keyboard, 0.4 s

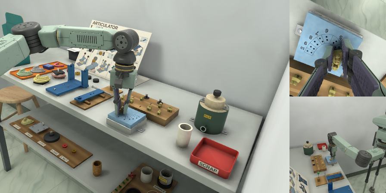R -42 400 710, 1 100 -2, -99 1 14, 14. Base. Camera 461, 5 43 90, 99 -10 0

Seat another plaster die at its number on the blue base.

> f3 z12
